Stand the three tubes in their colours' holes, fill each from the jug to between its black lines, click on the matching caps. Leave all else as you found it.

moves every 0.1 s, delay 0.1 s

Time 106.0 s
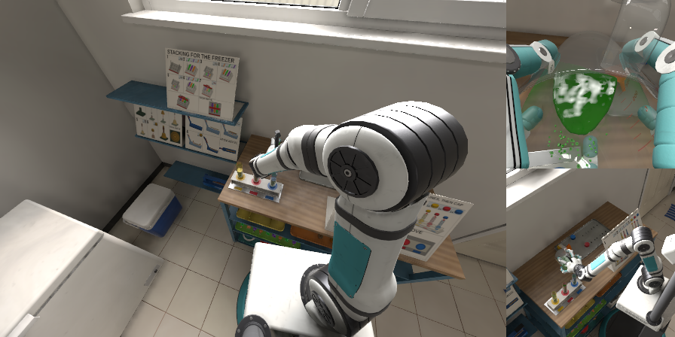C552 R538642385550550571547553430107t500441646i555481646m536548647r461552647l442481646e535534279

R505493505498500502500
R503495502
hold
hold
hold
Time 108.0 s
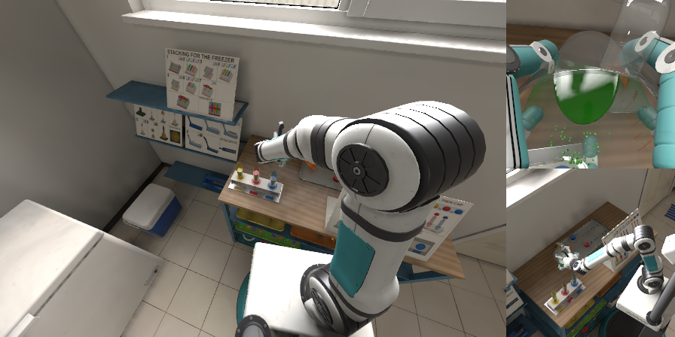C552 R539641390547561564542548423107t500441646i555481646m536548647r462552647l442481646e537534280

R491506522487515512500
R490511522487520514500
R491515522488525515500
R492519521490530515500
R493522521493532516500
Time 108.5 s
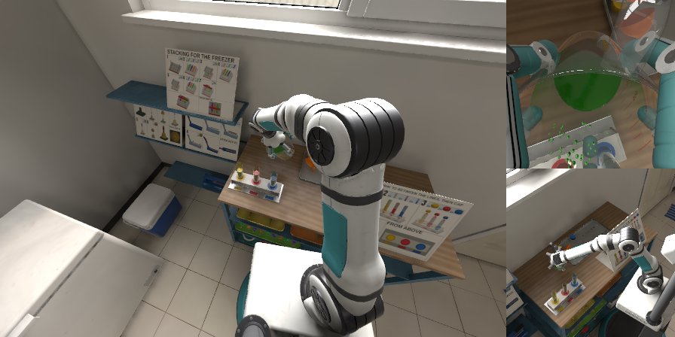C552 R534647401544585531503533406107t500441646i555481646m536548647r461552647l442481646e534543297

R495524520495532517500
R496525518497532517500
R496527517499531518500
R496530516501530519500
R497530513502525516500
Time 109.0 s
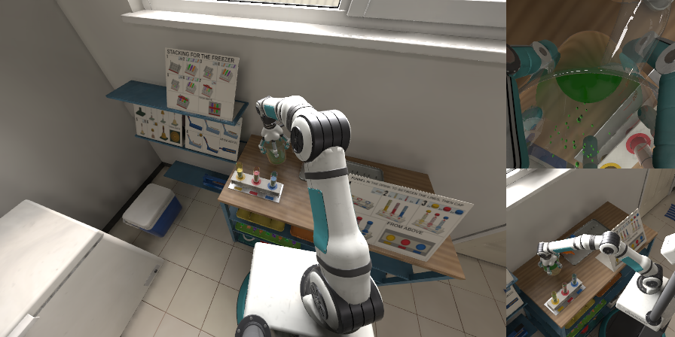C552 R529664412519598499435512425107t500441646i555481646m536548647r461552647l442480646e536564321

R498527509502519513500
R499521504502512509500
R501516501502506504500t500535492l551517481
R500511499
R500506499501500501500
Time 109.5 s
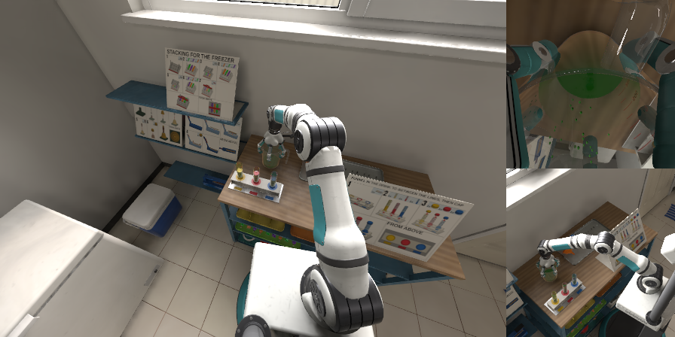C552 R527677416501600499417500445107t500441646i555481646m536548647r461552647l442480646e539570325

R501502499
R502500499500500500500
Rt500536491
hold
hold
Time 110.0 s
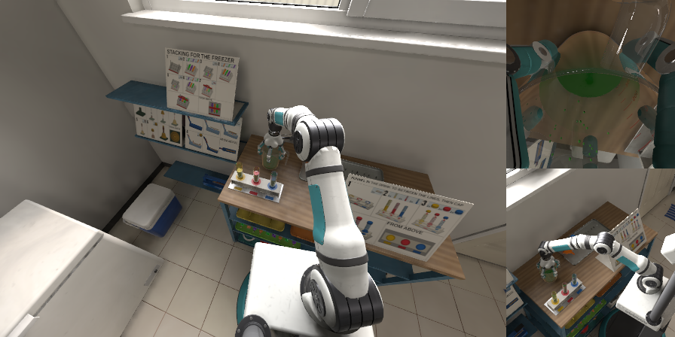C552 R527679416500600500416500445107t500441646i555481646m536548647r461552647l442481646e539571326

R500500499t500520497i472508494m485476495r515474496l531510494
Rt500502500i497501500m498498500r502497500l503501500
Rt500499500i500500501m500501500r499500500l499500500
Ri500500501r499500500
Rt500499500i499500500m500500501r499500500
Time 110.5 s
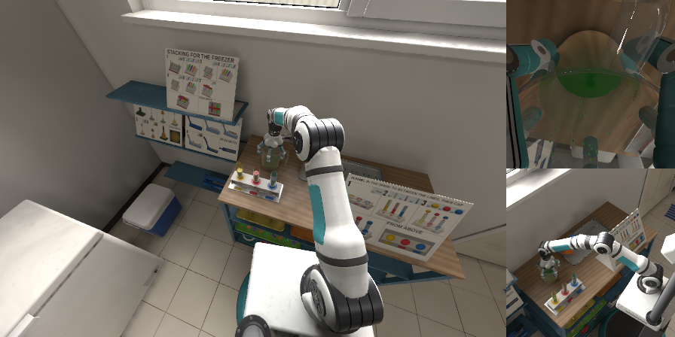C552 R527679416500600500416500445111t500439646i557481647m537550647r461554647l440480646e539571326

Ri500500499m500500501l500500501
Rt500496500i503499499m502503500r498503500l496499500
R501499498t500491500i509497499m504506499r495507500l492498500
Rt500488500i513496500m506509499r493511500l490497500
Rt500489500i512497500m506509500r493510500l489497500
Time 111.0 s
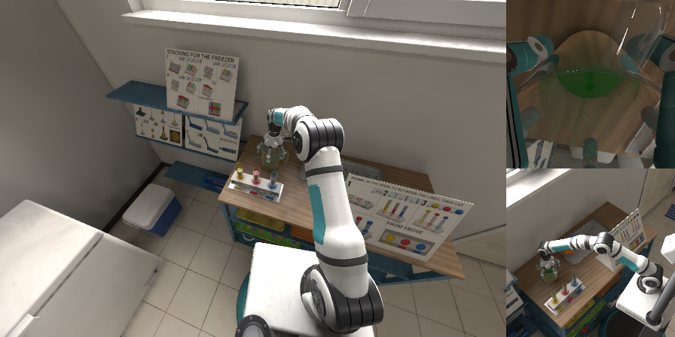C552 R527679416501600500416500445119t500434646i561480646m539553647r458557647l437479647e539571326

Rm504507500r496506500l494498500
Rr499501500
Rr501499500
Rr502498500
R501496499r502498500
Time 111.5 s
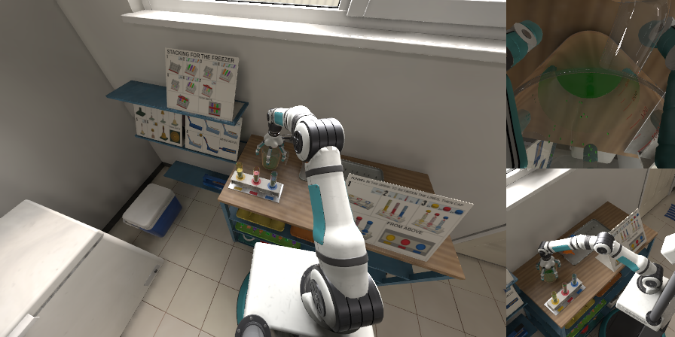C552 R527679416501600500416500445140t500423646i573477646m545562647r452565647l427476647e539571326

R501489499r502498500
R501479499r501498500
R501467499
R501459498
R501456498
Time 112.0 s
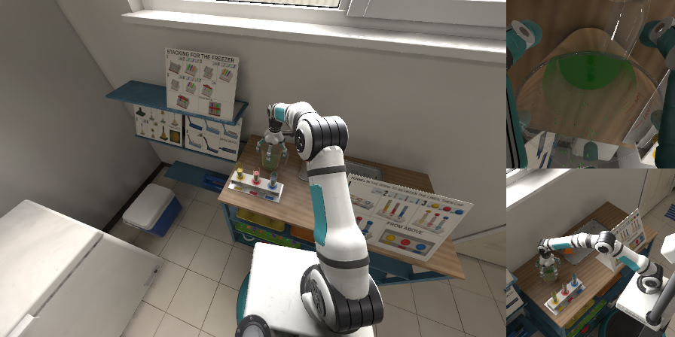C552 R527668416501600500416500445138t500423646i573477646m545562647r455562647l427476647e539565322

R500463499
R500475499
R501486499
hold
hold
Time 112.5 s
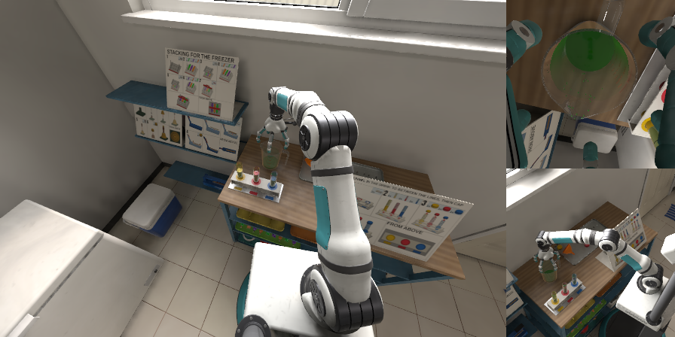C552 R527654416501600500416500445138t500423646i573477646m545562647r455562647l427476647e540562319

hold
hold
Rl499500500
Rt500498500i506498500m501501500r499501500l494498499
Rt500494501i514495497m504505501r497505501l481494496
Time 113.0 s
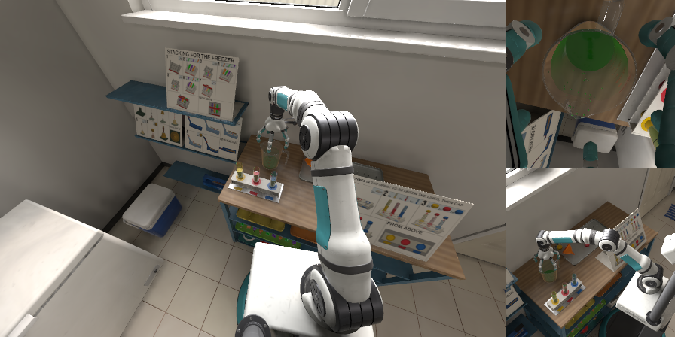C552 R527654416501600500416500445138t500423646i573477646m545562647r455562647l427476647e540562319

Rt500490500i529490490m506508500r494508500l473492491
Rt500490500i528491488m507509500r494509500l469490485
Ri527491485r496506499l477493486
Rt500497500l486495490
Rt500499500l493498495
